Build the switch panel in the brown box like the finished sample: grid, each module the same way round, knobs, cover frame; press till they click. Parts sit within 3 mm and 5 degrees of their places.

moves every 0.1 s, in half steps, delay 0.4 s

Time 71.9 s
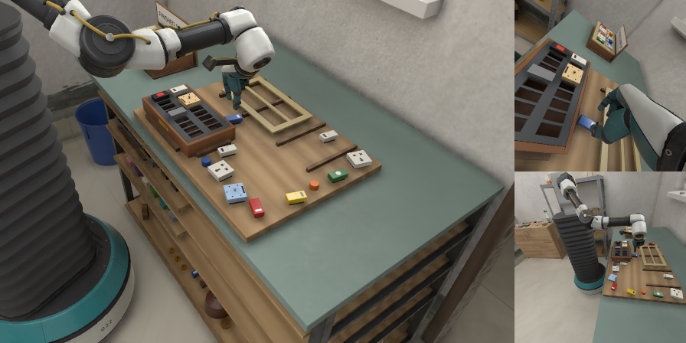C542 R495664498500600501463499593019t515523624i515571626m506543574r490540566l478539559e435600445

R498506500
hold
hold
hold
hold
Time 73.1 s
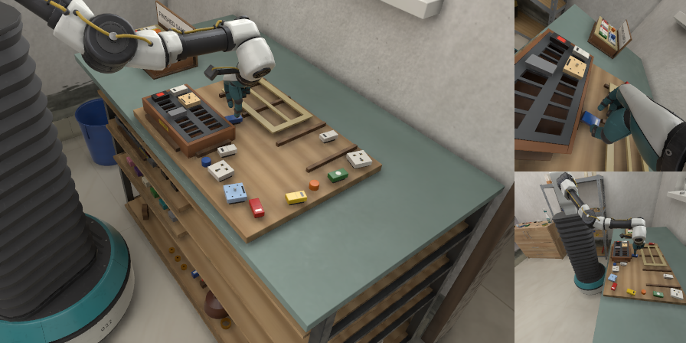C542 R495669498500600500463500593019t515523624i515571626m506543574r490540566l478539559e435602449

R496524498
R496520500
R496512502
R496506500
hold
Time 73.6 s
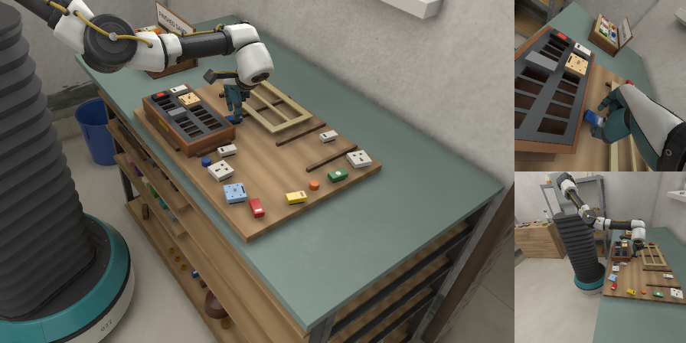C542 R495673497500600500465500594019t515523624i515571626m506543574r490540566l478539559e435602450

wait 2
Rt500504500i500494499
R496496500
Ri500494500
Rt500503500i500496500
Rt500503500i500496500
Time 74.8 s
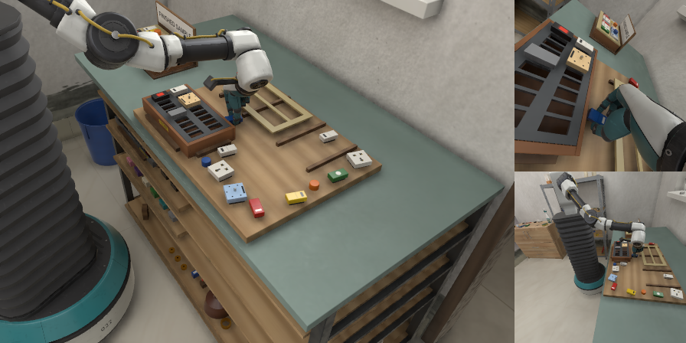C542 R495676497500600500465500594010t515528624i515564626m506543574r490540566l478539559e435602453

R496488498t502520494m500500497r500500497
R496478498i503482493m500500497r500500497l500500498
R498464498500504500500m500500497l500500498
R496450498500510500500m500500497r500500497l500500498
R492452498502520498500
R490468498502532498500m500500497r500501497l500501498
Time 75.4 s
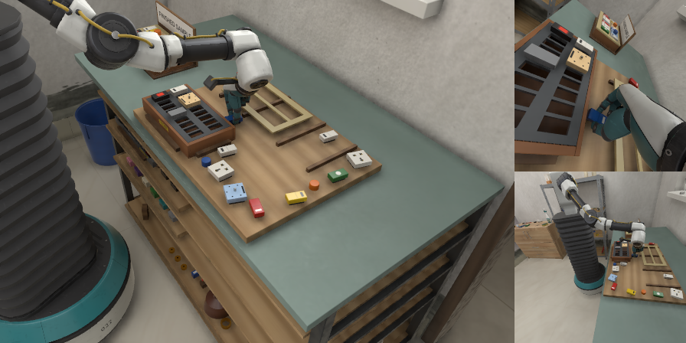C542 R495676497500600500465500594008t515530624i516562625m506543571r490540563l479540556e435602453

R490480498504540500500
R492484498504542500500m500500497r500501498l500501498
R492486500502540498500
R492488500502538498500
R492488500502536498500t503519494m500501499r500501499l500501499
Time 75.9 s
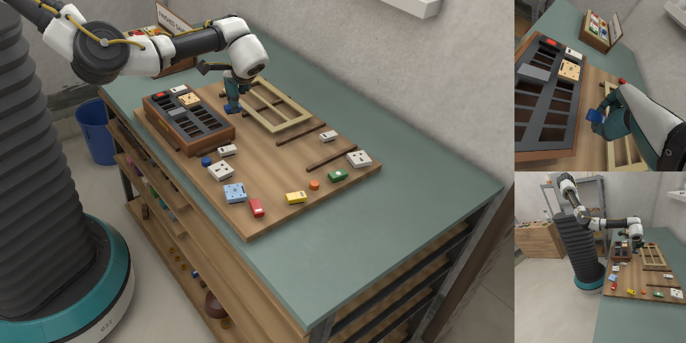C542 R494666497501600501479499598008t515530624i517562625m506543566r490540559l478540553e433602438

R492488500502532498500
R490490500502530498500
R492490500502530498500r499501499
R492492500502530498500
R492492500500530498500
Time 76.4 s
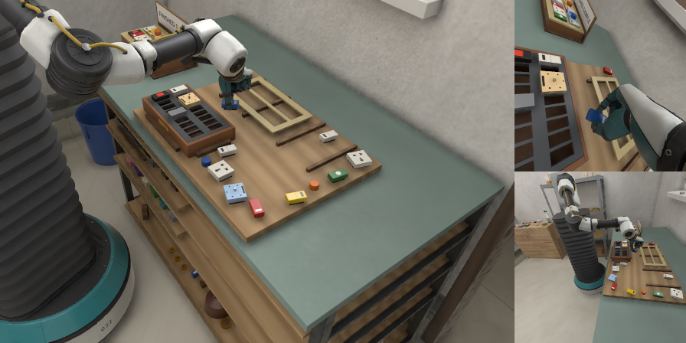C542 R493663496503600502515497599008t515530624i517562625m506544563r490541557l478541551e429598423

R490492502500530498500
R490492502500530496500
R488492500500530496500
R488494500502532498500
R488492500502536498500
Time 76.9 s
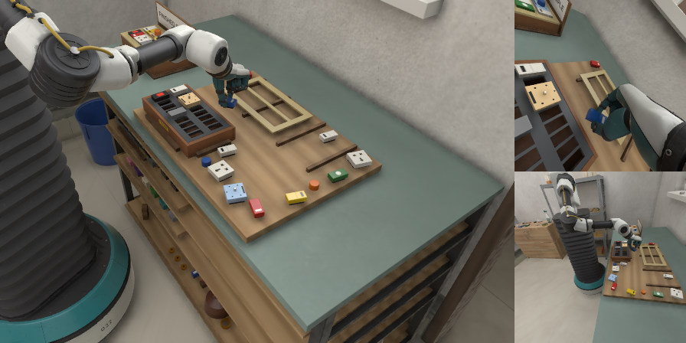C542 R491662496505600503542496591009t515530624i517562625m506544563r489543556l478542551e425598416

R486492500500540496500
R484492500498546496500
R484494502500554496500
R482494502500560496500
R480496500498564496500
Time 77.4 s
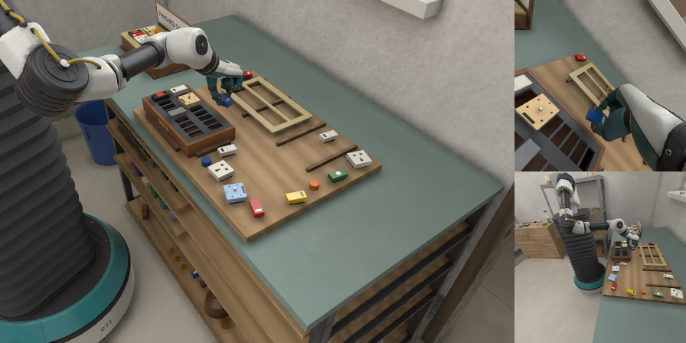C542 R489660496508600502567493574009t515530624i517562625m506544563r489543556l478542551e419602414

R478496500496568494500
R476498500494574494500
R476498502494578496500
R476498502494584498500
R474500500494586498500
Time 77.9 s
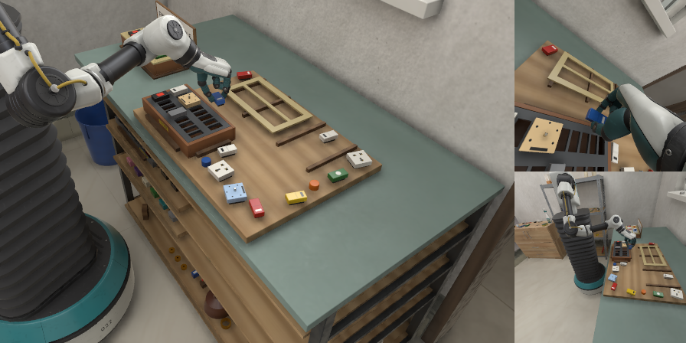C542 R485659495511599497594491531009t516530624i517562625m506544563r489543556l478542551e407617425

R474500500492584498500t504520494i502483494m500501500
R478498500492576500500
R482496500494562500500
R488498500494544500500
R490498500496528502500
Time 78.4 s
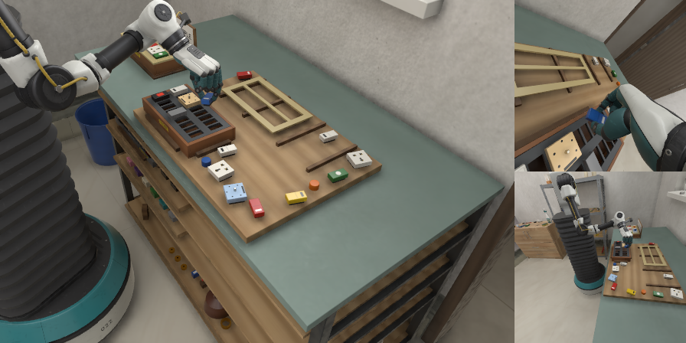C542 R478659495508599486590487459009t516530624i517562625m506544563r489543556l478542551e397628454

R494500500498514502500t501519493i502482493
R496506500
R498510500
R498510498500500500500
R498506500
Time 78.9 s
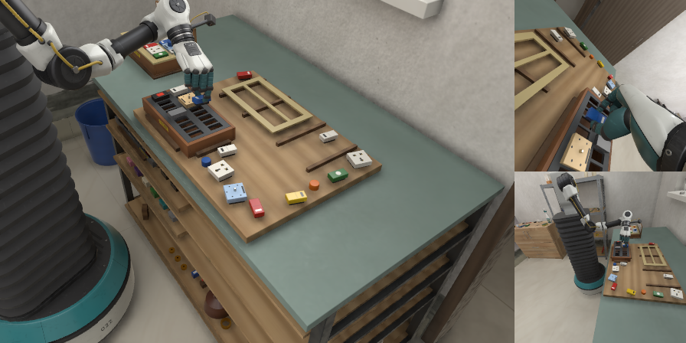C542 R474659494499598479559484421009t517530624i517562625m506545563r489543556l478542551e401626470

hold
R498498500
hold
hold
hold
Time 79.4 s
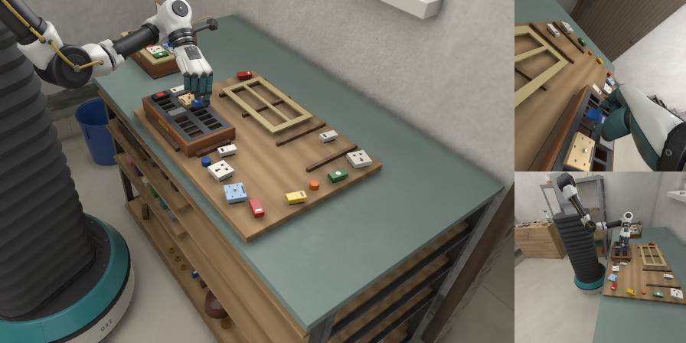C542 R474662494498598479557484420009t517530624i516562625m506545563r489543556l478542551e401626471

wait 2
Rt500518494i502481493
R500498502
hold
R498496500
hold
R496498500
R498506500502496500500
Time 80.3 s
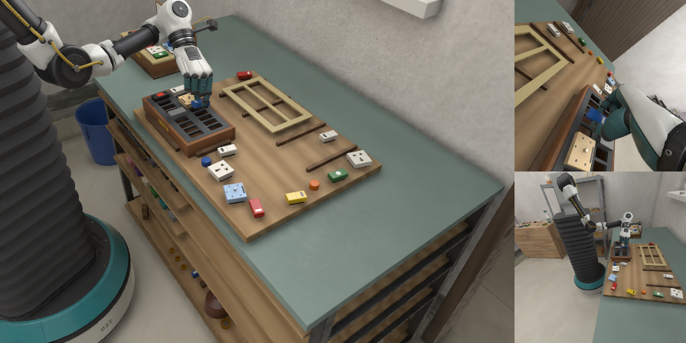C542 R474662494498598479557484420009t516530624i515562625m506545563r489543556l478542551e401626471

R498512500502494502500
R498512500
R498508500
R496504502
R496500504
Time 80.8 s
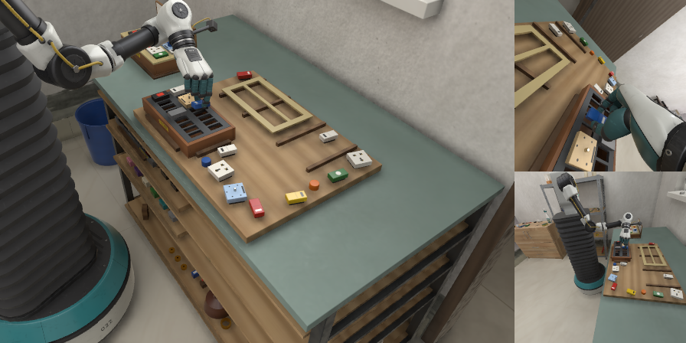C542 R474663494498598479559484421009t516530624i515562625m506545563r489543556l478542551e400626471

hold
R498496502504500502500
R500498500508500506500
R502500496512500508500
R502502496514500510500
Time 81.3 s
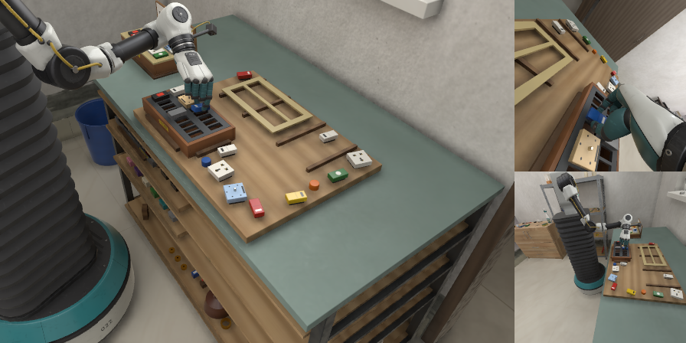C542 R474666495498598479559485421009t516530624i515562625m506545563r489543556l478542551e400626471

R502500496514500510500
R502500498
hold
hold
R498498502
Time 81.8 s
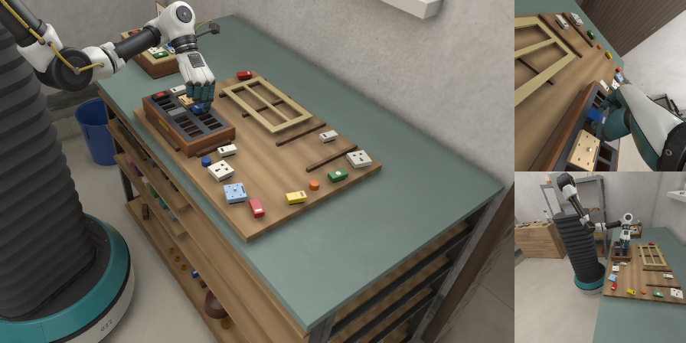C542 R474666494491599489560496420008t515530624i515562625m506545563r489543556l478542551e402626467

hold
hold
hold
Rt501515495i503484494
Rt500506498i501493498
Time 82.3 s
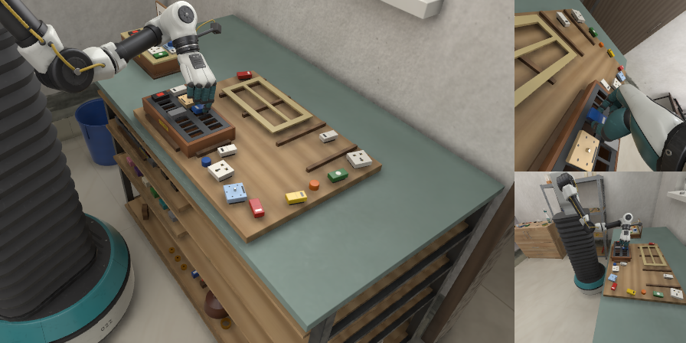C542 R474666494490599491560499420009t515530624i515562625m506545563r489543556l478542551e403626466

Rt500499500i500501500
Rt500497500i500503500
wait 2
R498494500
R500484496i500501500m500500501r500500501l500500501
R502472494m500499503r500499502
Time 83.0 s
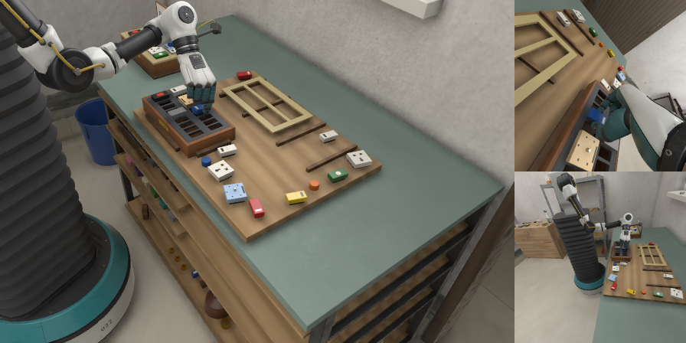C542 R474666494490599491560499420012t515528624i515565625m506545563r489543556l478542551e403626466

R508476482m500499505r500500503l501498503
R512488470502500502500t500499500i500501500m500497505r500499503l501497505
R510502474m500498504r501497504l501499504
R502514488t500499501m500499504r500498506l500500502
R498520500l500500502
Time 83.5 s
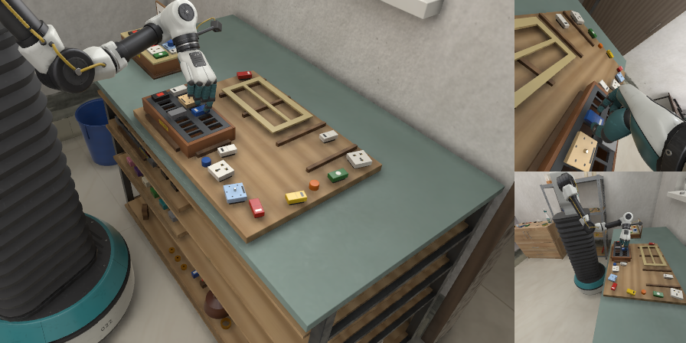C542 R475664494490599491560499420014t515527624i515567625m506545564r489542557l478542552e404625465

R496518502m500500502
R496522500m500500502r500501502
Rl501500501
Rt503497501m500501502l501500501
Rt504496501
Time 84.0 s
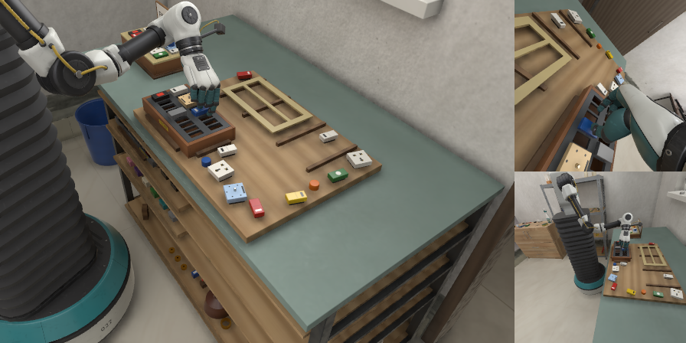C542 R477664489490599492560500420013t514527624i515568625m507542571r490540564l478540556e406625461

R494518498t505492501i500504500l500499501
R498498494498494500500t505480501i499514500
R504476488498486500500t506478501i500513500
R521464468496462500500t504479500
R537468441494436502500t499497500
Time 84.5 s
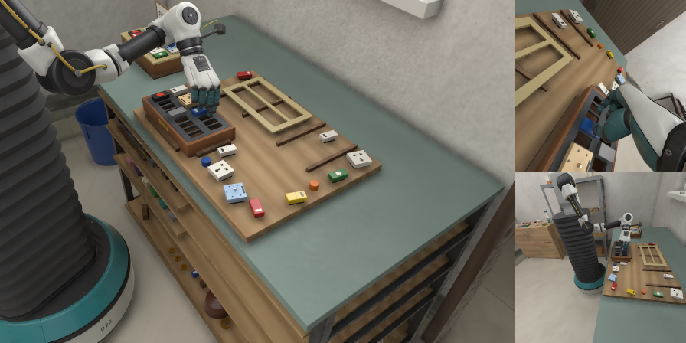C542 R477665489490599493560501420013t512527623i515568625m507543573r490540566l479540558e406624460

R541480429490420502500t497505500
R537488431488414500500t497507500
R531496444488416500500
R525500454490422502500
R515506468492430502500
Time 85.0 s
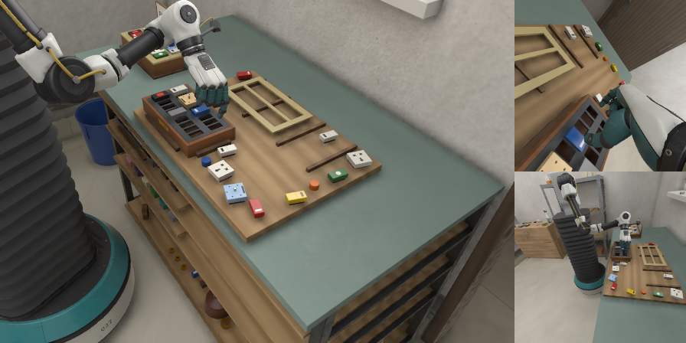C542 R482660482491599488580500439043t518505624i515581625m507543574r490540566l478539559e409623446

R510510476492436500500
R506516486494446500500
R502522492494458500500
R500522496498474500500
R500520498500490500500
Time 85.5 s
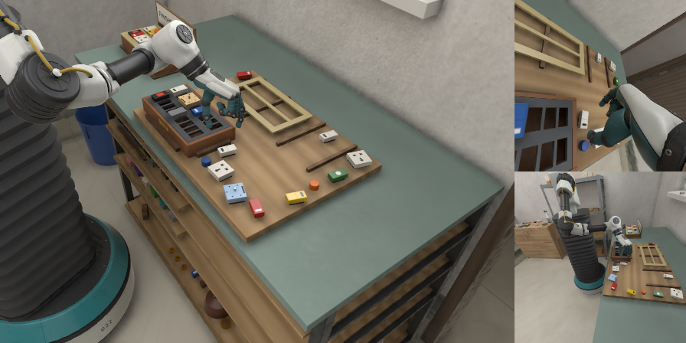C542 R491660466504597475600499510036t515511624i515582625m507543574r490540566l478539559e416602411

R500518500
R500518502
R500512502
R498506502
R498502502
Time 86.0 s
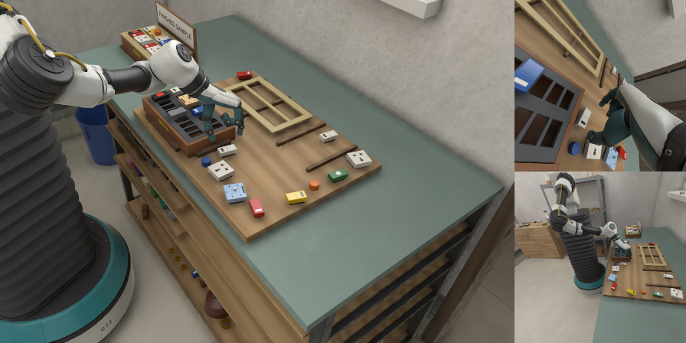C542 R492666463512596473591500542036t515511624i515582625m507543574r490540566l478539559e418594404

hold
hold
hold
hold
hold
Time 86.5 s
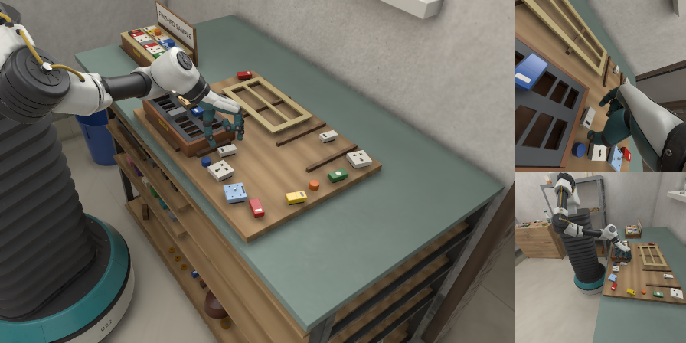C542 R492669463512596473591500541036t515511624i515582625m507543574r490540566l478539559e415599406

R500498502
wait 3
R500510502
R500522502
R500524502
R500520502
R500514502
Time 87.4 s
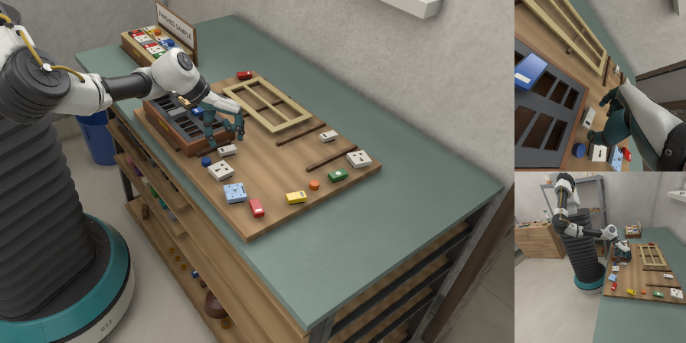C542 R492669463512596473591500541036t515511624i515582625m507543574r490540566l478539559e415599406

R498508502
R498502502
hold
hold
Rt500504500i500495500
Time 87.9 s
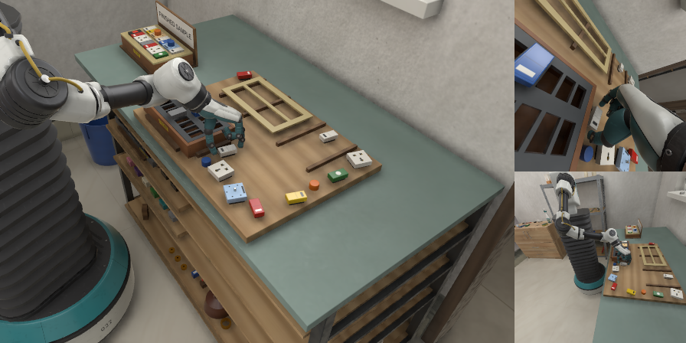C542 R492676463512596473591500541036t515511624i515582625m507543574r490540566l478539559e411606410

hold
Rt500504500i500495500
Rt500504500i500495500
Rt500504500
Rt500504500i500496500
hold
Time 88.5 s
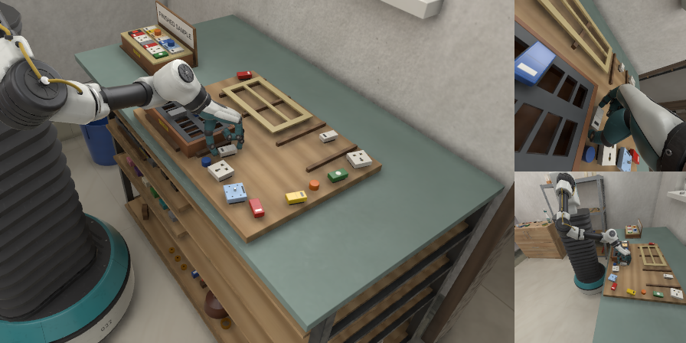C542 R492676464512596473591500541031t515514624i515578625m507543574r490540566l478539559e410606411

Rt501510498i501490498m500500498r500500498l501501499
Rt501518496i502482496m500500497r500500497l501501497
Rt501519496i502481495m500500497
R500494502t501520496i502480495m500500497r500500497l501500498
R500476502m500500497r500500497l500500498
R498454504m500500497l500500498
R490430518502496504500m500500497r500500497l500500498
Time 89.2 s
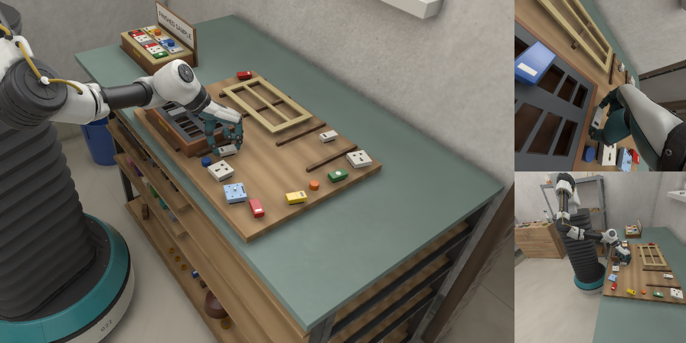C542 R492676464512596473591500541025t515518624i515573625m507543572r490541564l479540558e410606411

R477418538504492510500m500500497l500501498
R459438569504490514500
R445466591504488516500m500500497r500501497l500501498
R438486601504484516500
R438494601504482514500
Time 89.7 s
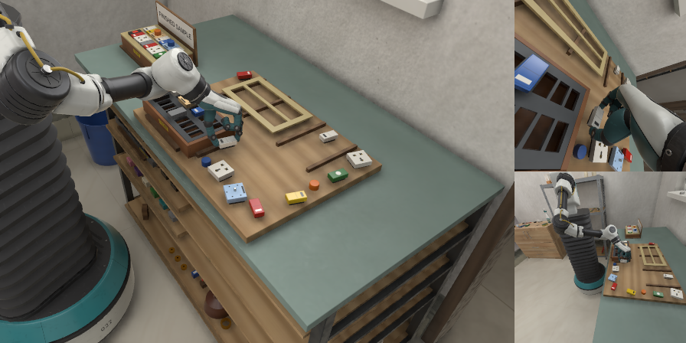C542 R492668465512596474591500542024t515519624i515573625m507543567r490540560l479540554e416598406

R447498587504486512500m500502499r500501499l500501499
R457498569504488512500
R471498546502492508500
R482498528502494504500r500501499
R490504512
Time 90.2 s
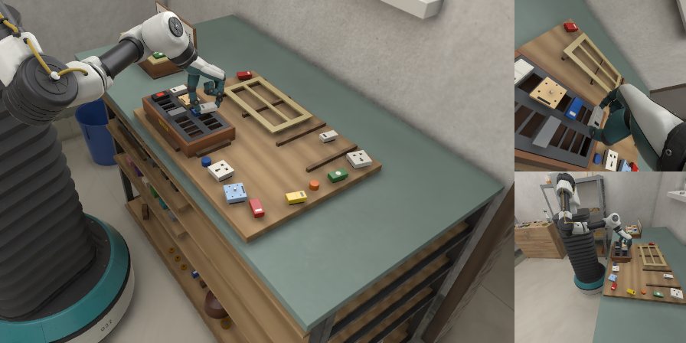C542 R478659487502598479584510554024t515519624i515573625m507543563r490541557l478541552e413609416

R496510504
R498510500
R500506500
R498504502
R498502502
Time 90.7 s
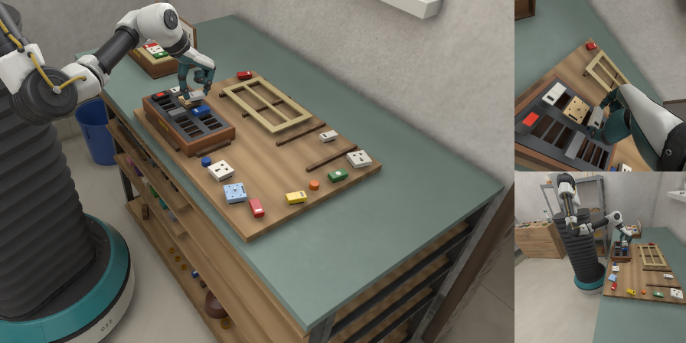C542 R471660499498598481579514560025t515519624i515573625m507545563r490543556l478542551e407619428

hold
hold
hold
R498504502
R498512502
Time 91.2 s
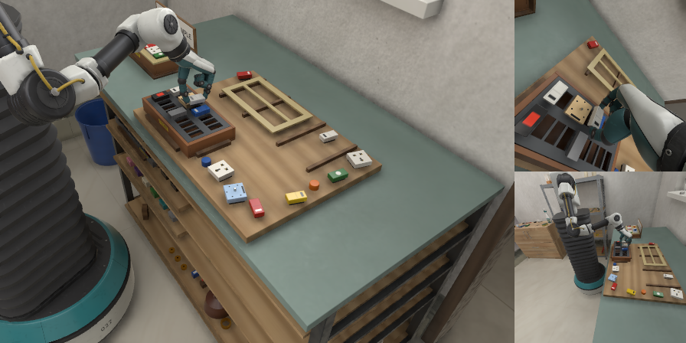C542 R470662499497598481579513560025t515519624i515573625m507545563r490543556l478542551e406620428

hold
R500502500
R502498498498500500500
R500500498496500498500
R498502502492500494500
R496506506488500492500
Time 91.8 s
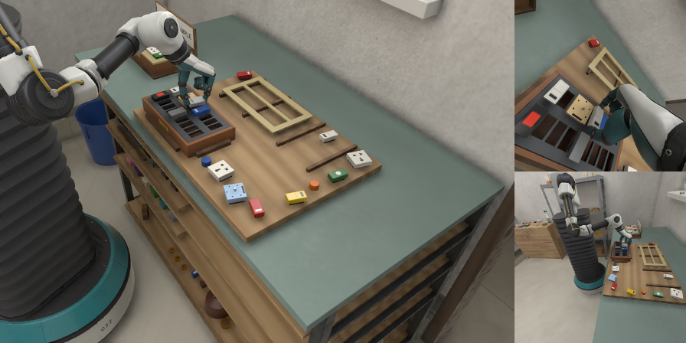C542 R470664499497598481579514560025t515519624i515573625m507545563r490543556l478542551e405620429

R496506506490500492500
R498506506492500494500
R498502504494500494500
R498502504492500494500
hold
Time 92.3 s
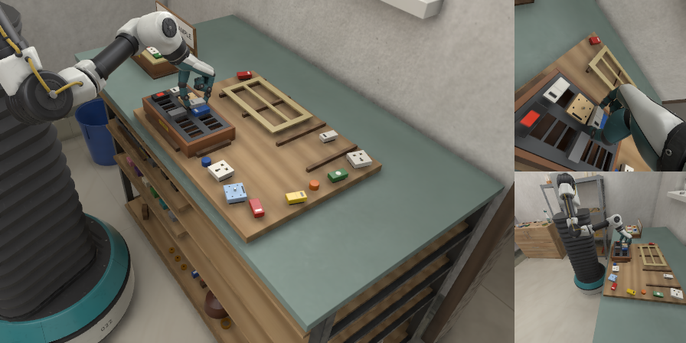C542 R471665499501597476579514559025t515519624i515573625m507545563r490543556l478542551e402623433

hold
R498496502
hold
Rt500515497i502485497
Rt500505499i501495499
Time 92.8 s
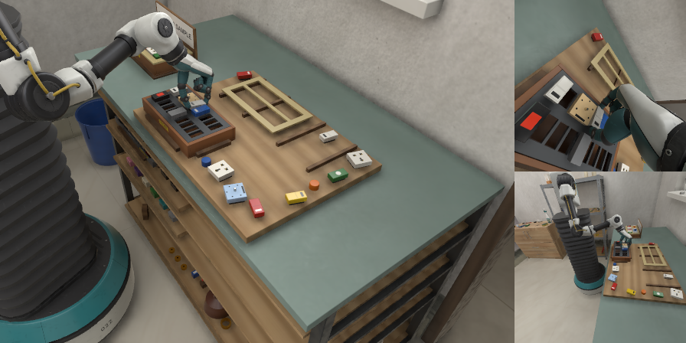C542 R471667499505595470580514558025t515519624i515573625m507545563r490543556l478542551e398626439

Rt500499500i500501500
Rt501497500i500503500
Rt501497500i500503500
Rt500498500
Rm500500501r500500501l500500501
Ri500501500
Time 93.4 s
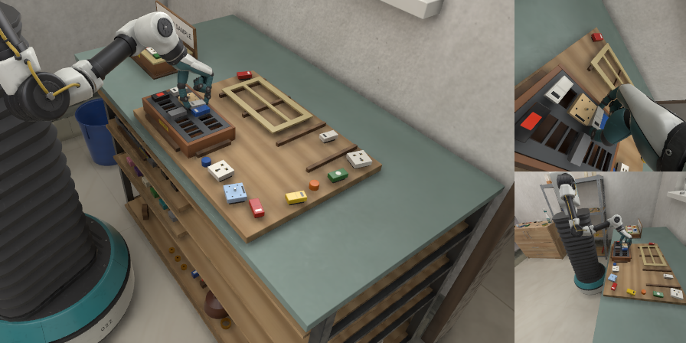C542 R471666499505595470580514558028t515517624i515574625m507545563r490543556l478542551e398626439

R500494502
R502482504502500500500
R504470506506500498500
R512476508512500496500m500499503r500499502l501499502
R518490512518498496500i500501500m500498506l500499503
R520496514520498494500m500498507r500498506l501498505
R518498512518500494500m500500506r500500504l500499503
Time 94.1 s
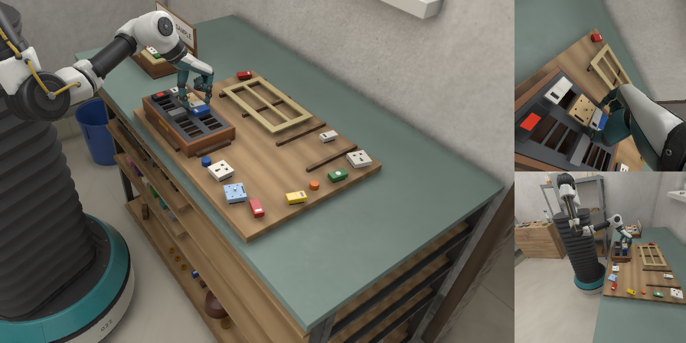C542 R471665500505595470580514558032t515515624i515577625m507545564r490543557l478542552e399626438

R510506508510500496500m500500504r500499503
R500518504m500500503r500500502l500500502
R498522502
R498520502r500500502
Rt502502501r500500502
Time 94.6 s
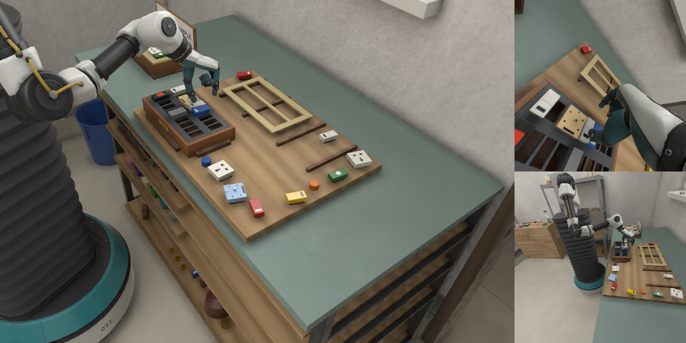C542 R476662503510598485580501560031t515515624i515578625m507543571r490541562l478540556e402623433

R500520496l501499501
Rt505502501
Rt505503501
R500514496t505500501i500503500
R502494492502504500500t506500501
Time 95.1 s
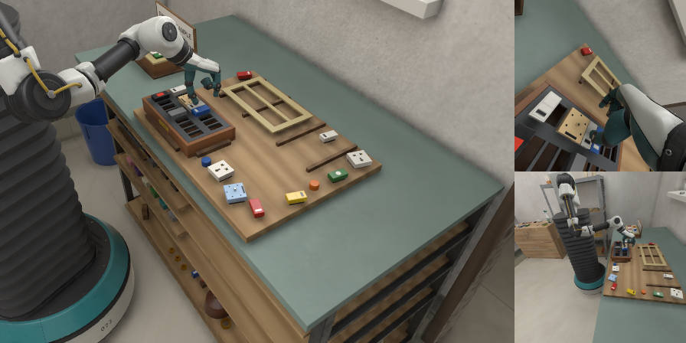C542 R476665504510598486580500560032t512514624i515578625m507543574r490541565l478540558e401624434

R506472484502510500500
R517462464500526508500t502498500
R527470440500542516500t498499499
R533484423500552518500
R535492417500554516500t498499500
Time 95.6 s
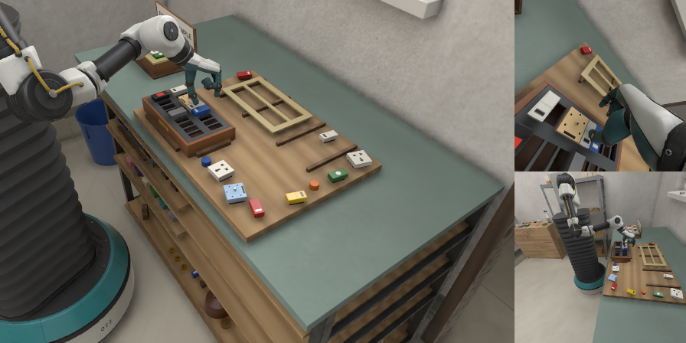C542 R476664503509599486581502559033t516514625i515580625m507543574r490541566l479539559e403623433

R537494413498556512500
R539496409498558510500
R539496407498558506500
R540496401498560504500
R540496399498564500500
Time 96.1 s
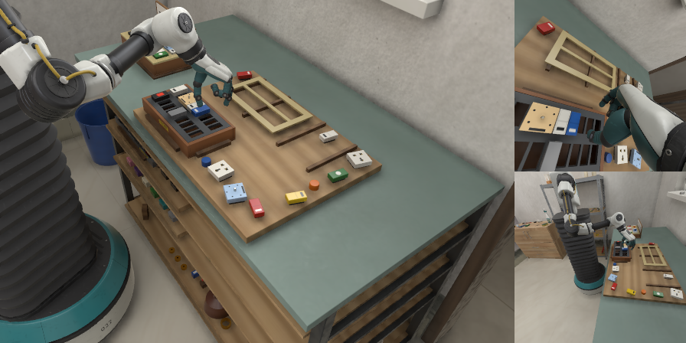C542 R483659486491599486596512525035t516512624i515581625m507543574r490541566l479539559e415610422

R540496395496566496500
R540496391496566494500
R540494387496566490500
R536494387496566486500
R534496389494566484500
